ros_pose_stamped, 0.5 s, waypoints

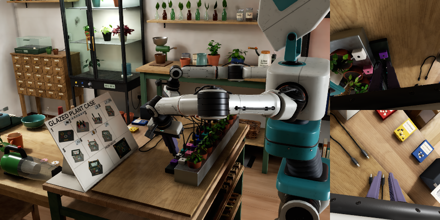R 687 -152 67, 21 9 -97, 64 -76 7, 21. L 469 222 96, -3 -48 -88, 100 -6 0, 11. Base. Camera -57 1386 721, 41 -85 -33, -90 -43 -3
right_pose: {position: {x: 0.6868, y: -0.1524, z: 0.0669}, orientation: {x: -0.931, y: -0.345, z: -0.117, w: 0.008}}
right_gripper: {position: 0.0215}
left_pose: {position: {x: 0.4694, y: 0.2222, z: 0.0965}, orientation: {x: 0.705, y: 0.665, z: -0.179, w: 0.170}}
left_gripper: {position: 0.0114}
base: {forward: 0.0000, left: 0.0000, turn_left: 0.000}

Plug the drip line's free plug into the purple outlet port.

right_pose: {position: {x: 0.6871, y: -0.1528, z: 0.0671}, orientation: {x: -0.931, y: -0.346, z: -0.118, w: 0.007}}
left_pose: {position: {x: 0.4682, y: 0.2244, z: 0.0882}, orientation: {x: 0.704, y: 0.666, z: -0.179, w: 0.169}}
left_gripper: {position: 0.0000}
